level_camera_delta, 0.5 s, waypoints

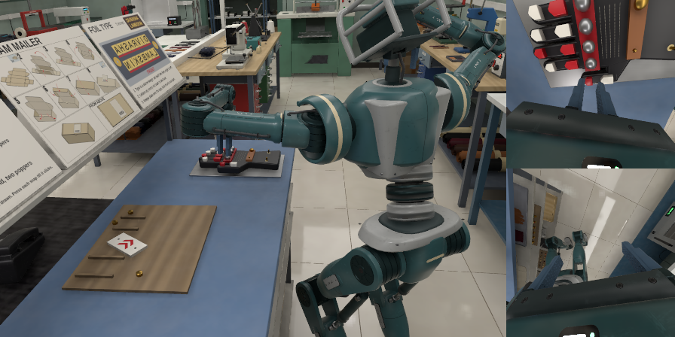R 510 324 1477, 0 100 0, 90 0 44, 110. L -128 560 1338, -7 100 0, 87 7 -48, 22. Base. Camera 646, -2 43 90, 100 5 0

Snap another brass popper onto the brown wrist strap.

R500500500500500500500 L370500369494556511500 B500500500
